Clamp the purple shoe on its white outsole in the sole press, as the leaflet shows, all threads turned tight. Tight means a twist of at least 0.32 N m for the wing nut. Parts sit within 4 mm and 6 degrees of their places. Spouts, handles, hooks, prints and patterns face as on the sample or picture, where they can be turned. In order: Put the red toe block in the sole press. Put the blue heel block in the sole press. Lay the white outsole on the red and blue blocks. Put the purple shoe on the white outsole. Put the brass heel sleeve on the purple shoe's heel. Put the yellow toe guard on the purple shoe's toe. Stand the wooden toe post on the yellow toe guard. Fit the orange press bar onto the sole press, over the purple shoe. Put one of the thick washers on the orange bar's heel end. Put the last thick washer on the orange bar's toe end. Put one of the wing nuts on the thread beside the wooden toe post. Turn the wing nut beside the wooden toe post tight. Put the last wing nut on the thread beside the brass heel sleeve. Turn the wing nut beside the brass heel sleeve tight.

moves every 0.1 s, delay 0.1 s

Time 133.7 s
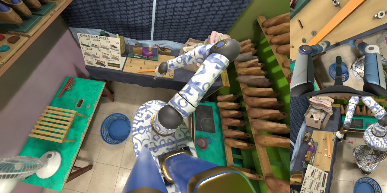C566 R529682393497589545546541421049t500469646i532518646m473516646e577568334 E485566

R513499452482477490500t500496501i499499501m496502501e468462491
R513500453483476492500e478473490
R513502456484477494500i499499500e492486491
R511504462484479495500e505498494
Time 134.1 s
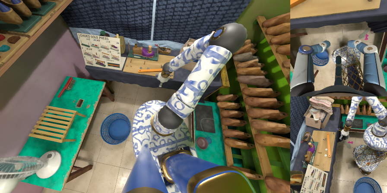C566 R535682373499598521575515435052t500466647i530517647m471516646e565552330 E485566

R508507470485480496500
R505509479487483498500
R502506488492490499500
hold
